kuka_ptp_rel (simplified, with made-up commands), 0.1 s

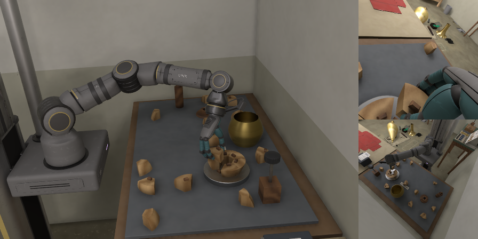R joints -26 69 -71 57 33 92 126, 557 -115 111, 27 -9 -96, -82 -54 -18, 30, tips 13 17 105, 18 60 106, 4 59 106. Torso joints 460. Base. Camera 427 -1000 694, 2 89 -46, 100 -5 -5

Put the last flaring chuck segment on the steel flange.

PTP_REL {A1 0.04, A2 0.05, A3 0.05, A4 -0.01, A5 0.01, A6 -0.06, A7 0.02}
GRIP(15.6)
